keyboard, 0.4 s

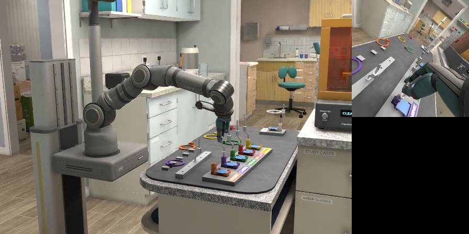R 157 351 1375, -15 99 8, 46 0 89, 2, tips 14 30 104, 14 51 105, 6 38 52. Base. Camera 481, 0 19 98, 100 1 0

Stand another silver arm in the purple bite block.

> f4 x2
